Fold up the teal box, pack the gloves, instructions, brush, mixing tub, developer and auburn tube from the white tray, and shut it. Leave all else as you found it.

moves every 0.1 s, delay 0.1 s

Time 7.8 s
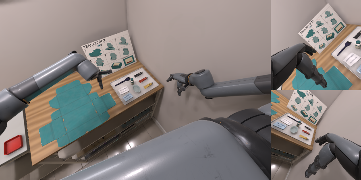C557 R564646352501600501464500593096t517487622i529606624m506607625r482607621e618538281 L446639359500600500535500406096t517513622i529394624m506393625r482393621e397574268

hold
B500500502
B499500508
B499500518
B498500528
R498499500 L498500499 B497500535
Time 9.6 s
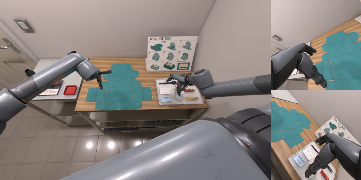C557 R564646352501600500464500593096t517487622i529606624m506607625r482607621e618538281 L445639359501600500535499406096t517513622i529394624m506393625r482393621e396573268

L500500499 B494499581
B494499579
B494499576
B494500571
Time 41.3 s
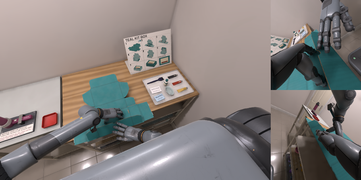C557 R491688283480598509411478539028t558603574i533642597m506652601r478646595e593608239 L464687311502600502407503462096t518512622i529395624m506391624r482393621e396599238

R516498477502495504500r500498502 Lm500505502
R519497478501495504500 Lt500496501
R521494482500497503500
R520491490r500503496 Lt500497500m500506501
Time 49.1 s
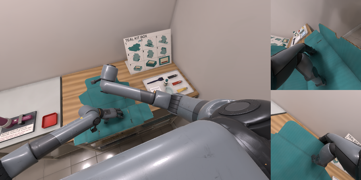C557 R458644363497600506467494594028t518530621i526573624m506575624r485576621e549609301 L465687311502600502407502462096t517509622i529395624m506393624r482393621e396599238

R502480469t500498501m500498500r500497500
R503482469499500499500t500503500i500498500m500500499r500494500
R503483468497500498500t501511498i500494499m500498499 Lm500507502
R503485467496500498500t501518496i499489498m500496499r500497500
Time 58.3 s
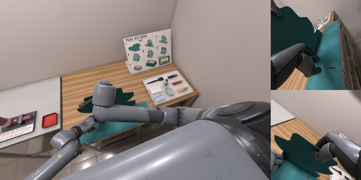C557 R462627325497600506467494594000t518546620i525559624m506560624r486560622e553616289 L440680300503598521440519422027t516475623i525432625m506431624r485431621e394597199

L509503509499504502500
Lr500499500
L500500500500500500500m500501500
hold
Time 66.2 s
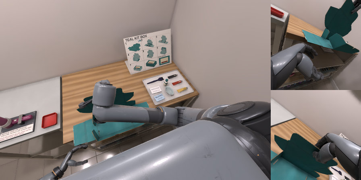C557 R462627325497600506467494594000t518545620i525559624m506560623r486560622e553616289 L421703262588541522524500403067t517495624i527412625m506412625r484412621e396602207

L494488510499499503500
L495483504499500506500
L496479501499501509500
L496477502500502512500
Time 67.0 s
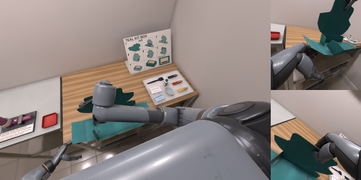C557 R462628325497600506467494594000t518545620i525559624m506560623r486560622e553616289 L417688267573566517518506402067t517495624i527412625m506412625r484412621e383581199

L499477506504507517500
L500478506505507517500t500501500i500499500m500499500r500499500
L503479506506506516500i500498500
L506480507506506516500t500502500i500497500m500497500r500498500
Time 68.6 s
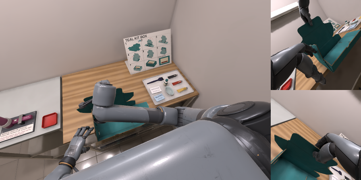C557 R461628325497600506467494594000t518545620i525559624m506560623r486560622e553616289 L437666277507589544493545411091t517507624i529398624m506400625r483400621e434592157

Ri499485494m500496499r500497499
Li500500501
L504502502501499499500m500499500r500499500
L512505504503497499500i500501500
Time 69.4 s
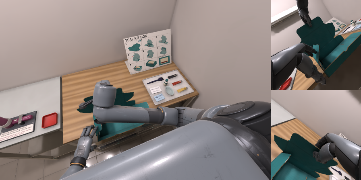C557 R461628325497600507467493594000t518545620i525559624m506560624r486560622e554616289 L444669280503586551504551414091t517507624i529399625m506400625r483399621e449596158

L512506512501488500500t500483503i499510502m500504500r500504500
L506504513t500471502i499516502m500508500
L500503513t501474501i499514501m500507500r500504500
L496502513499502500500t501472498i499514501m500507500
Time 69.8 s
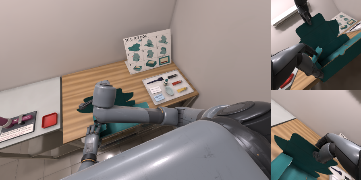C557 R461628325497600507467493594000t518545620i525559624m506560624r486560622e553616289 L448671284497585553515553417062t517487627i527411627m506405625r483403621e468598164

L495501512499503500500t501481498
L495501513498504500500t501490497i500505499m500504500r500504500
L496502513497506500500t502479490i498521494m500522497r501508500
L498504512494509500500t502486493i499516495m500519498r501513500
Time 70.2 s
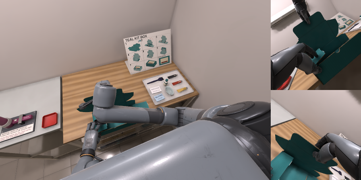C557 R461628325497600507467493594000t518545620i525559624m506560624r486559622e554616289 L447671289499586551511551415043t516476626i526420627m506412625r483407621e466601167

L500506510491511501500t501492496i499510497m500512499
L501507507490513503500t501508501i501494501m500496501r500503500
L503511504489513504500t500521503i502482502m500487502r500496500
L505514504488513506500t500525502i502479501m500486502r499494500e486510511
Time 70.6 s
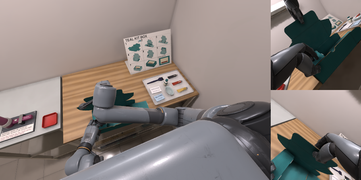C556 R461628325497600507467493594000t518545620i525559624m506559624r486559622e554616290 L447672292504591541494541409027t517472622i526429624m506426623r484417621e457605170

L505517503487512508500t499520501i502483500m500485502e492510513
L505520503485511508500i501489499m500488502e492512515
L501515504486508506500i500497500m500493501r500499500e496512517
L497513502486502502500i500502500m500499500e500510517
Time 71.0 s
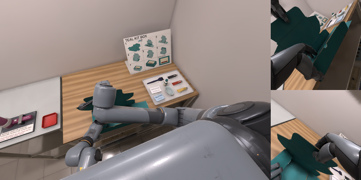C557 R461628325497600507467493594000t519545620i525559624m506559624r486559622e554616289 L450677292499597525475524406069t517495624i528408624m506409624r484410621e452609173

L495511501489498500500m500503500e499508514
L496506501494498500500r500502501
Lr500503501
hold
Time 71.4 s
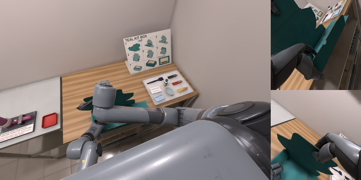C557 R461628325497600507467493594000t519545620i525559624m506559624r486559622e554616289 L449680292497599513475512404068t517495624i527411625m506411624r483409621e452612179

Lr500503500
L497502501499503499500r500503500
L494503501498509499500
L490504502497513500500r500503500
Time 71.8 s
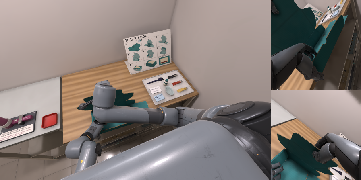C557 R461628325496600507467493594000t519545620i525559624m506559624r486559622e553616289 L448681292498599512471511405068t517495624i527411625m506411624r484411621e450613179

L488505503497516500500
L487505504497518500500t500501500i500501500r500501500
L487505504497518500500t500495500i500504500m500502500
L488505503497518500500i500504500r500501500
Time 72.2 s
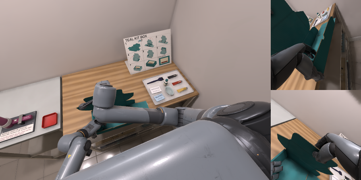C557 R461628325497600507467493594000t519545620i525559624m506559624r486559622e554616289 L444682293500600509449507415068t516496624i527412625m506411624r484412621e429613183

L490504504498518500500i500504500m500502500e463493521
L491503505498518500500t501495500i500504500m500504500e469494522
L492503506498519500500t501494500i500505500m500504500e471494524
L492503506499519500500t500493500i500505500m500505500
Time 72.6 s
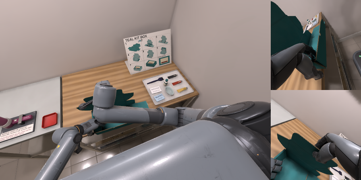C557 R461628325497600507467493594000t519545620i525559624m506559624r486559622e554616289 L440684294501600506427505432057t517489624i527417625m506415624r484412621e413610192

L492504508501518502500t500492499i500506500m500505500
L493503510503516504500t500491499i499507500m500506500r500502500
L493503512505514506500t500503500i500499500m500503500r501508500
L493503514506512507500t500502500i500501500m500500499r500504500
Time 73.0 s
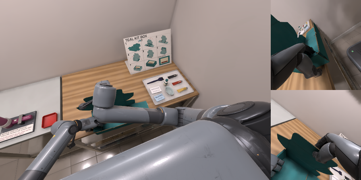C557 R461628325497600507467493594000t519545620i525559624m506559624r486559622e554616289 L437684298498600509412503453042t517480623i526424625m506420625r484414621e404607202

L493503515508510508500t500504500i500499500m500502500r501507500
L494503515508508508500t500498500i500502500m500501500r500503500
Rt504518490i499486494r499499500 L496503512507507507500t501488498i499507499m500504500r501508500
L496502509506505506500t501480496i499512498m500505499
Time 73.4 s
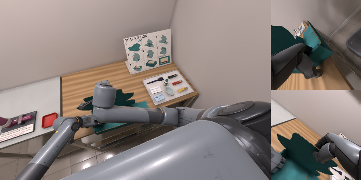C557 R461628325497600507467493594000t519545620i525559624m506559624r486559622e554616289 L434686304489597521406497467045t517483624i526422625m506421624r485421621e402607207

L497501505504503504500t502473492i499517497m500508498
Lt501486496i499511498m500504499
L498502502501500501500t499515504i500499501m500501501
L499501502501500501500t498514505m500497502r500502500
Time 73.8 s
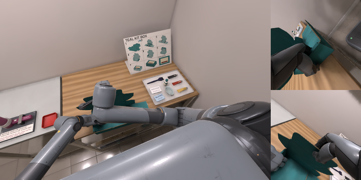C557 R461628325497600507467493594000t519545619i525560624m506559624r486559622e554616289 L434686306486595526405494470018t518463619i526429624m506428623r485426621e402607208

L498501502501500501500t499516504i500499501m500500501r500501500
Rt503517491i499485494r499498500 L499502502501500501500t500503500i500499500m500499500r500502500
L499502501502499501500t500501500i500502500m500503500
L499502502502499499500t500497500i500500501m500505500r500503500
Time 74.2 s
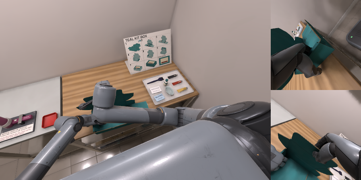C557 R461628325497600507467493594000t519545619i525560624m506559624r486558622e554616289 L434685307484595528405493471034t517478623i526427624m506426624r485428621e403607207

L498502502503500498500i500499500
L498501503504500497500t500496500m500505500r500504500
L498501502505500496500t500494498i500504499m500501499r500504500
L498500502505500495500t501487497i499510499m500503499
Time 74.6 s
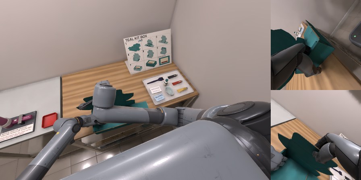C557 R461628325497600507467493594000t519545619i525559624m506559624r486558622e554616289 L434685307488593533405498470029t517474624i526427624m506430625r486432621e403607206

L498499501504500495500t502478493i499515497m500506498r500504499
L498499502504499496500t503475490i499516495m500508497r500505498
Lt502481492r500505498
Lt502481492i499514496m500508498
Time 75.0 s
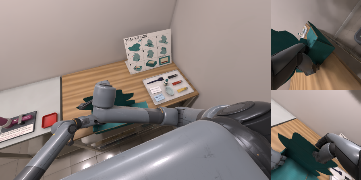C557 R461628325497600507467493594000t519545619i525559624m506559624r486558622e554616289 L433686308493592539405505470007t518460620i525437623m506435623r486435620e402606204

L503498501500500499500r500502500
Rt502517492r499499500 Lt502483493i499511497m500506499r500502500
Lt502481492i499512497m500506499r500502500
L501499502501500498500t502480491i499512496m500507498r500503499
L500498503504500495500t503479491i499513496
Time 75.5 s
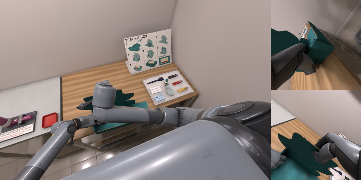C557 R461628325497600507467493594000t518545620i525559624m506559624r486558622e554616289 L433685308494592539405506470004t518459620i525440623m506438623r486436620e402606204

L500498503505500495500i499514495m500508497
L500498503503499497500t503478490
Li499513495
Lm500509497
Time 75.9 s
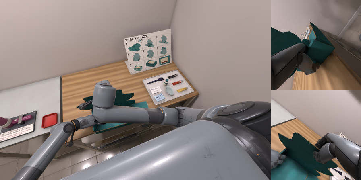C557 R461628325497600507467493594000t518545620i525560624m506559624r486558622e554616289 L433685308498590544405513470004t517459621i525440624m506438624r486436620e401605204

hold
L501498501500500501500t502487495i499507498m500505498r500502499
L502498501499500504500t500499500i500501500m500500499r500501500
L502498502501500507500t500501500i500499500m500499500r500499500
L502498503507500508500i500499500m500498500r500498500
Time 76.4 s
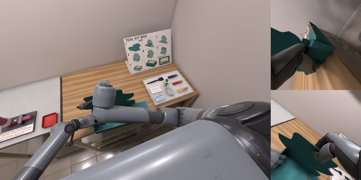C557 R461628325497600507467493594000t518545620i525560624m506559624r486558622e554616289 L433685308496590543405510470005t517461621i525440624m506438624r486436620e401606204

L501498504512499508500t500498499i500500499m500500499r500499500
L500499504515499508500t500498499i500500499m500499500r500499500
L500499504516500508500t500499499i500499500
L500500503514500507500m500500501r500501500
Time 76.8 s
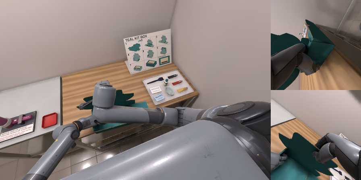C557 R461628325497600507467493594000t518545620i525560624m506559624r486558622e554616289 L433684310485581556405503470008t518463622i525439623m506437624r486435620e405607199

L500501503509499506500r500502500
L500501502504499503500t499498499i500501500m500501500
hold
hold
